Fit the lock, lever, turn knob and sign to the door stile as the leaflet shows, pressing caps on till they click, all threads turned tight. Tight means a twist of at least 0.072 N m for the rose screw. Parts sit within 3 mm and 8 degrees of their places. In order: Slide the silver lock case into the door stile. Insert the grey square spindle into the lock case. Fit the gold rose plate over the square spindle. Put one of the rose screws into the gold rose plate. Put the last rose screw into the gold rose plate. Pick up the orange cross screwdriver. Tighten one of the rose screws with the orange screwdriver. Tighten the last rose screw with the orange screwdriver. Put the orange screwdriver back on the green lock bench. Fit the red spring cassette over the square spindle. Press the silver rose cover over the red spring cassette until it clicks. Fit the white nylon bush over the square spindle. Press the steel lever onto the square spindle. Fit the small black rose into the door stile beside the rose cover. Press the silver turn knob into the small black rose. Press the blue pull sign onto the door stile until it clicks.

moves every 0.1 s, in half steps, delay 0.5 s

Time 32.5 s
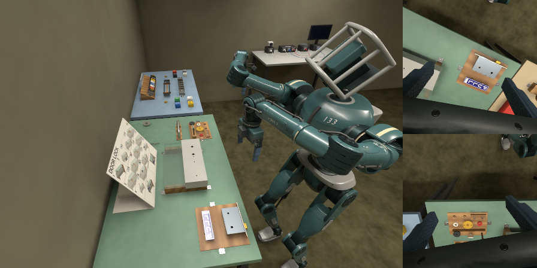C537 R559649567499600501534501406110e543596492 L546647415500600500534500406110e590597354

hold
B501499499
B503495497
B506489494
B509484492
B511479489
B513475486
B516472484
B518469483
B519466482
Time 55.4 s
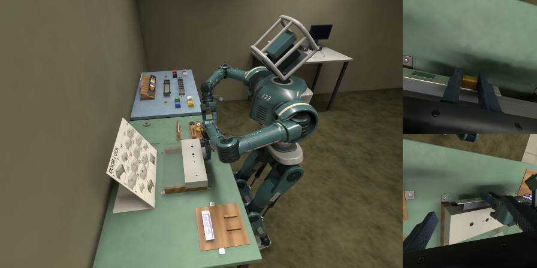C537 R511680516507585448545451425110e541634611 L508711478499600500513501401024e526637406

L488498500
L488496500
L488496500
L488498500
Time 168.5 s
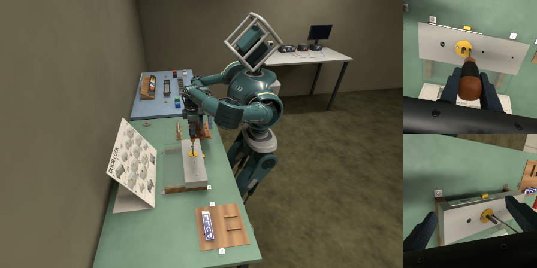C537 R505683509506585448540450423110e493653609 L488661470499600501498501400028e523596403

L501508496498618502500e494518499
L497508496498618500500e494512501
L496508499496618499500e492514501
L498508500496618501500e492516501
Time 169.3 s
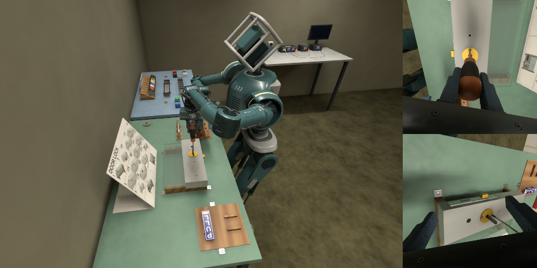C537 R505683509506585448540450423110e493653609 L488661470500600501402500521028e521603401

L498508498498618502500e496516497
L498508498498618502500e496516497
L498508498498618502500e499516496
L496508499498610500500e496516497
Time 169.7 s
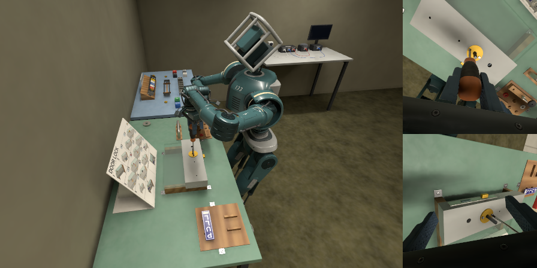C537 R505683509506585448540450423110e493653609 L488661470500600500455500589028e520606401

L495508495500570500500e498510502
L498508498500526502500e500504500
hold
hold
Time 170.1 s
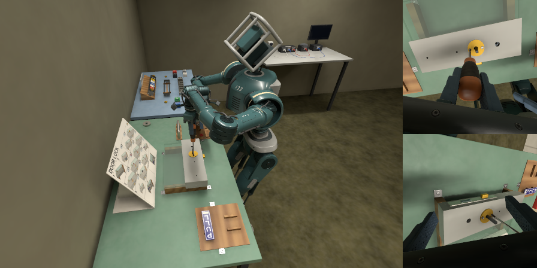C537 R505683509506585448540450423110e493653609 L488661470500600500540500592028e519609401

L498500498
L498494498500492502500
L498492498500452502500
L500494498500408502500
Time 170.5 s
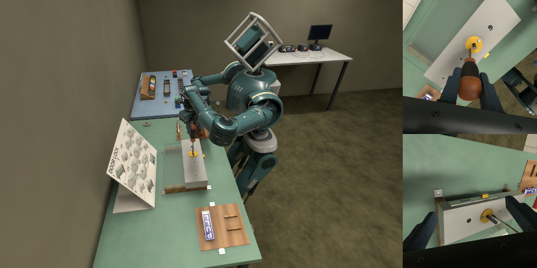C537 R505683509506585448540450423110e493653609 L488661470501600501580499560028e518611401

L500498500500388500500e501484504
L500500502500384500500
L500500500502384500500e506482501
L500500498502384500500
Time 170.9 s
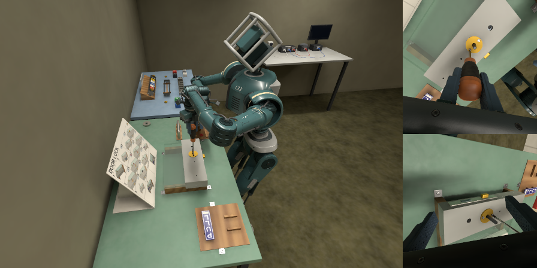C537 R505684509506585448540450423110e493653609 L488661470500600501579500561028e519611401

L500498498502382500500
L500498502500384500500e501484504
L500500502500382500500
L500500502500382500500e504482503
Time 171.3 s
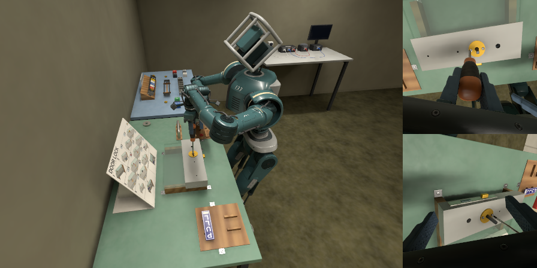C537 R505683509506585448540450423110e493653609 L488660470499600499514501599028e519608401

L500500498502384500500
L500500498502384500500e508482501
L502500498502382500500
L502498502500384500500
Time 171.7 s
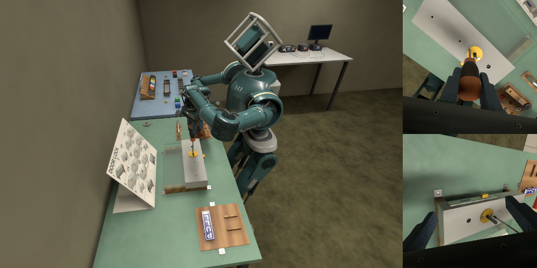C537 R505683509506585448540450423110e493653609 L488660470500600500433500574028e520605401

L502500502500384500500e503480506
L500500502500384500500
L500500500502382500500e507480505
L500500500502382500500
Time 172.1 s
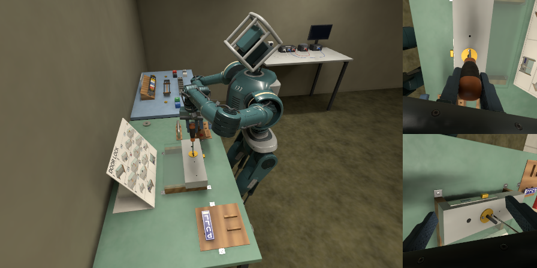C537 R505683509506585448540450423110e493653609 L488660469500600500400500495028e521601402

L500500500502384500500e507478507
L500500502500384500500
L500498502500384500500
L500500498502392500500e509480507
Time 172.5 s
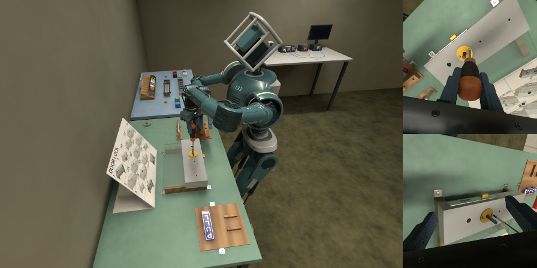C537 R505683509506585448540450423110e493653609 L488660470500600500432499427028e522597403

L500506498502432500500
L500512500500484500500
L500510502498544500500
L500508500498592500500
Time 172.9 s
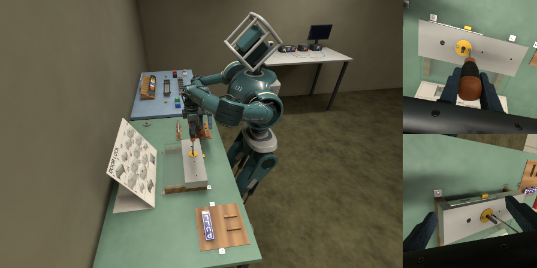C537 R505683509506585448540450423110e493653609 L488660470500600500524500403028e523593404

L501508496500614500500e493526493
L501508496500620500500e495522491
L500508498498620500500e493522493
L500508498498620500500e493522495
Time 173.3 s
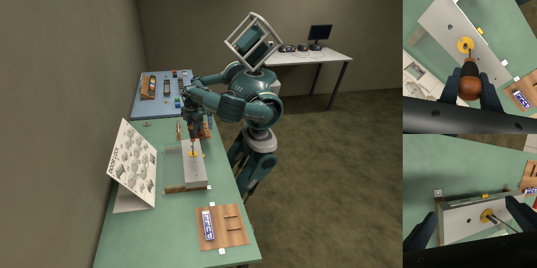C537 R505683509506585448540450423110e493653609 L488661470499600500568501427028e524590405

L500508498498620500500e493522495
L498508498498620500500e493522495
L499508496498620500500e492522497
L499508496498620500500e495520495
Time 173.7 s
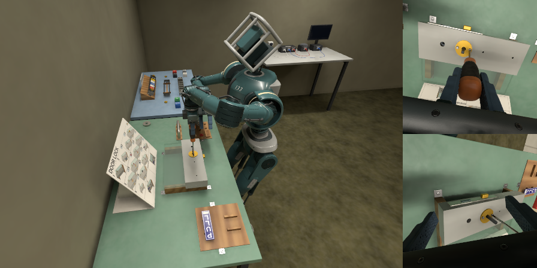C537 R505683509506585448540450423110e493653609 L488661470499600501498501400028e523595403

L498508498498620500500e492522497
L501508496498618502500e494520499
L499508496498618502500e496516497
L499508496498620502500e494516501
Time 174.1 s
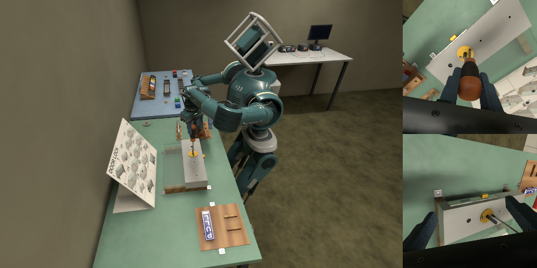C537 R505683509506585448540450423110e493653609 L488661470500600501421500438028e522599402

L499508496498620502500e494520499
L498508498498618502500e494518499
L498508498498618502500e494516501
L496508497498620502500e494516501
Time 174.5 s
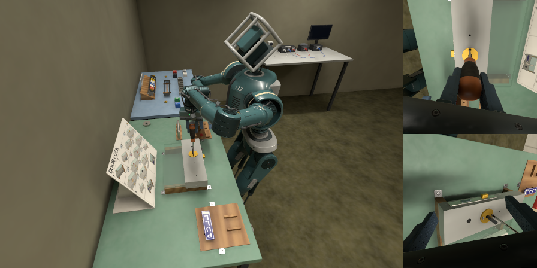C537 R505684509506585448540450423110e493653609 L488661470500600501402500521028e521603401

L498508498498620502500e494516501
L498508500498620502500e494516499
L498508500498620502500e494516501
L498508500498612502500e496516499
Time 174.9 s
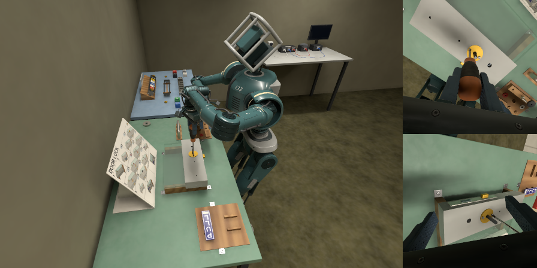C537 R505683509506585448540450423110e493653609 L488661470500600501445499583028e520606401

L499508496500570502500e500512498
L498508498500526502500
hold
hold
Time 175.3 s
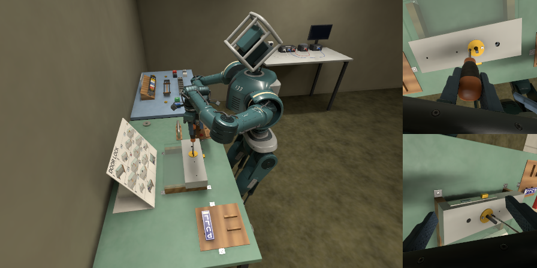C537 R505683509506585448541450423110e493653609 L488661470500600500540500592028e519609401

L498500498
L496494497500494500500
L498492498500456502500
L500494498500414502500e504484503
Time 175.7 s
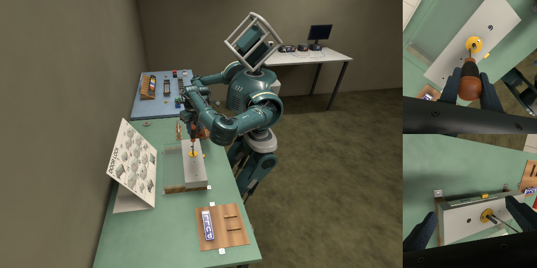C537 R505683509506585448540450423110e493653609 L488661470500600500580500559028e519610401

L500498500500396500500
L500500502500392500500
L498500502500392500500e502486502
L500498498502392500500
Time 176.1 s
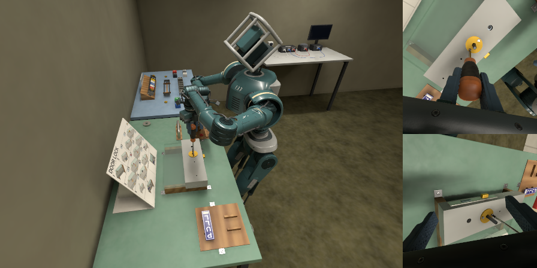C537 R505684509506585448540450423110e493653609 L488661470501600501579499561028e519610401

L501500496502392500500e508484499
L500500500500392500500
L502500502500390500500
L500500502500390500500e504484503
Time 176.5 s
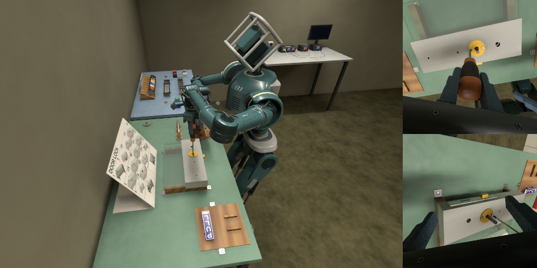C537 R505683509506585448540450423110e493653609 L488660470500600500520500598028e519608401

L500500500500392500500
L500498500500392500500
L502500498502392500500e508484501
L500500498502392500500
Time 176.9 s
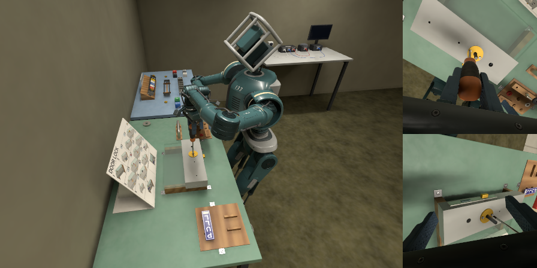C537 R505683509506585448540450423110e493653609 L488660469500600500442500582028e520604401

L500498502500392500500
L500500502500398500500e503482506
L500500502500436500500
L502500500500478500500
